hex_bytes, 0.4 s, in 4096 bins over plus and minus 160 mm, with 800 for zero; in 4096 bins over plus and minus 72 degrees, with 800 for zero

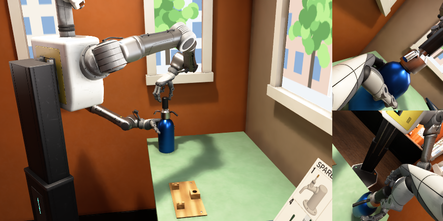R -22 486 1648, 0 100 0, -91 0 -42, 45, tips 14 21 134, 25 81 136, 7 82 135, -11 43 71. L -20 670 1652, 63 17 -75, -77 0 -64, 89, tips 10 4 134, 24 -101 135, 6 -102 135, -11 -102 131. Base. Camera 1564, -1 32 95, 100 3 0

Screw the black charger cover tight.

800800800800800800C4E81587480680678C7FF800782806800800800800800800800800800491800800800800800800800800800800800800800800800
